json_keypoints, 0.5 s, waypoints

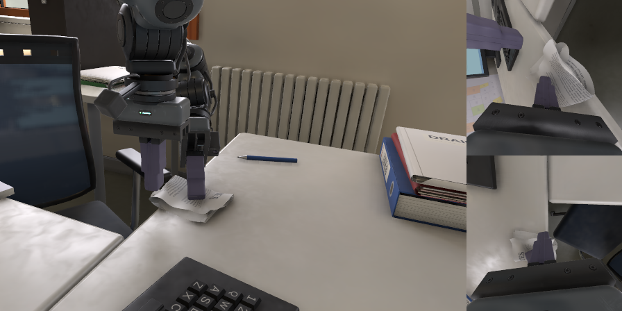R 416 -110 60, 2 0 -100, -100 -2 -2, 0. L 463 -44 17, 28 -76 -59, -20 55 -81, 0. Base. Camera 599 -557 291, -14 92 -36, 98 18 7
{"right": {"points": [413.9, -109.2, 180.4, 425.9, -109.5, 60.6, 405.9, -109.8, 60.3]}, "left": {"points": [429.6, 46.7, 87.7, 461.4, -38.5, 8.7, 465.4, -49.6, 24.8]}, "base": [0.0, 0.0, 0.000]}

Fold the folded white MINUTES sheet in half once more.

{"right": {"points": [462.0, -117.9, 167.6, 473.8, -118.6, 47.8, 453.8, -118.2, 47.5]}, "left": {"points": [429.5, 47.4, 86.6, 461.4, -37.2, 7.0, 465.5, -48.3, 23.1]}, "base": [-0.1, -0.1, -0.001]}
